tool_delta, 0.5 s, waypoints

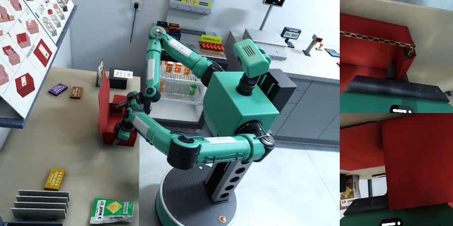R -91 994 1102, -84 54 -5, 6 0 -100, 2. L -70 1031 881, -37 93 -1, 3 0 -100, 9. Base. Camera 1052, 13 66 74, 98 -20 0

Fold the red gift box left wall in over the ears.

R502497505502497500499 L509501519500498500498 B500500500
